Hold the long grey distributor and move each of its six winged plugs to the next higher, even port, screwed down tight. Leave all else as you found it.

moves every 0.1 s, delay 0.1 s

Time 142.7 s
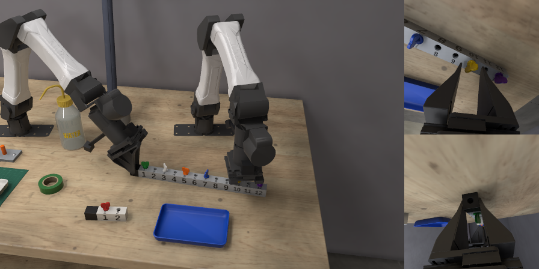C535 R457670462565575487520500598025 L525668444498600498598503520032

L501499500501431501500
L501499501501431501500
L502499501502430501500
L502499501502430502500
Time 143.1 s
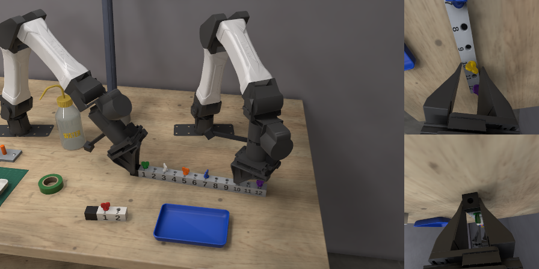C535 R457670462565575487520500598025 L526667444498600498535503593032

L501499500501430502500
L499500499501435501500
L499500499501455500500
hold
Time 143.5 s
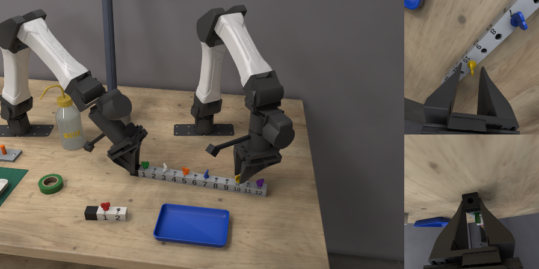C535 R457670462565575487520500598025 L526667444498600498452501588032

L501500499
hold
L500500500500500500468
L501500500500501500500
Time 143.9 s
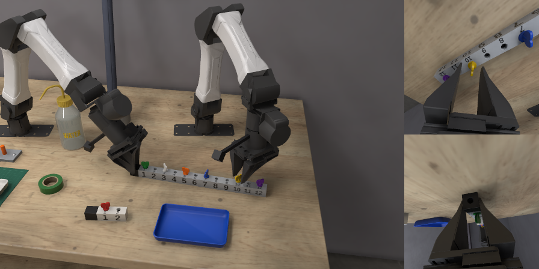C535 R457670462565575487520500598025 L526667444498600498444500583032

L501500500499507500500
L501500500499528499500
L501501500499549499500
L501501500499563499500
